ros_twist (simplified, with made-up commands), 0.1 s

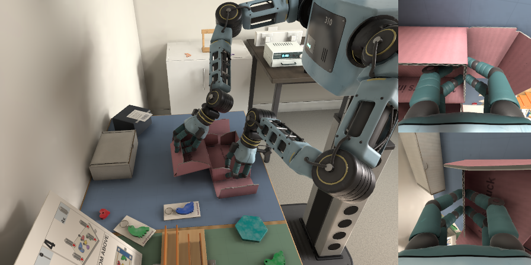R 543 9 77, 64 7 -76, -76 -7 -65, 0, tips 19 -7 130, 19 5 129, -19 5 130, -19 -7 131. L 369 107 27, 34 3 -94, -10 100 0, 0, tips 18 6 129, 19 -7 128, -19 -6 127, -19 7 127. Base. Camera 507 771 690, -4 -81 -59, -100 6 -2

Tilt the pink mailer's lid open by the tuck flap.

right_twist: {linear: {x: 0.010, y: -0.002, z: 0.057}, angular: {x: -0.01, y: 0.16, z: 0.00}}
right_gripper: {position: 0.000}
right_thumb: {thumb_x: 0.000, thumb_y: -0.078, thumb_z: 0.055}
right_index: {index_x: 0.000, index_y: 0.104, index_z: 0.086}
right_middle: {middle_x: 0.000, middle_y: 0.117, middle_z: 0.103}
right_ring: {ring_x: 0.000, ring_y: -0.127, ring_z: 0.106}
left_twist: {linear: {x: 0.000, y: 0.000, z: 0.000}, angular: {x: 0.00, y: 0.00, z: 0.00}}
left_gripper: {position: 0.000}
left_thumb: {thumb_x: 0.000, thumb_y: 0.000, thumb_z: 0.000}
left_index: {index_x: 0.000, index_y: 0.000, index_z: 0.000}
left_middle: {middle_x: 0.000, middle_y: 0.000, middle_z: 0.000}
left_ring: {ring_x: 0.000, ring_y: 0.000, ring_z: 0.000}
cmd_vel: {linear: {x: 0.000, y: 0.000}, angular: {z: 0.00}}
